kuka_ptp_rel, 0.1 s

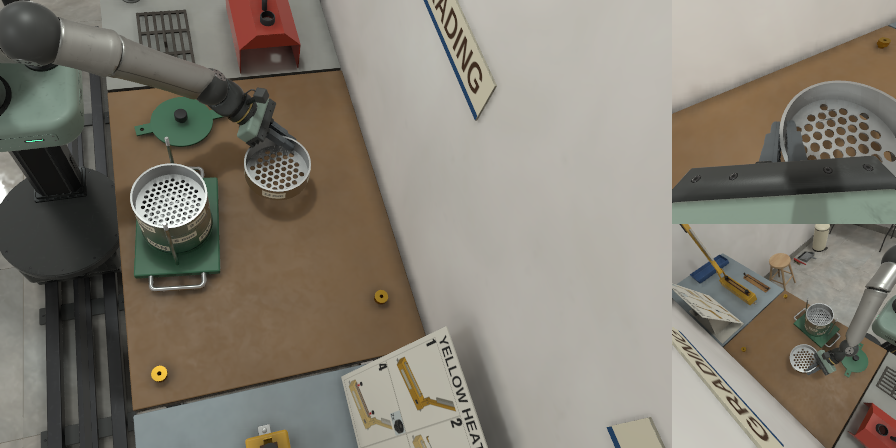R joints -45 53 40 98 46 -32 117, 269 685 85, 34 74 -59, 91 -42 -1, 7. Torso joints 506. Base. Camera 1002 479 1149, -42 22 -88, 23 96 13

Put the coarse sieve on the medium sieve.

PTP_REL {A1 0.05, A2 -0.54, A3 0.01, A4 0.11, A5 0.63, A6 0.26, A7 -0.38}
GRIP(0.1)
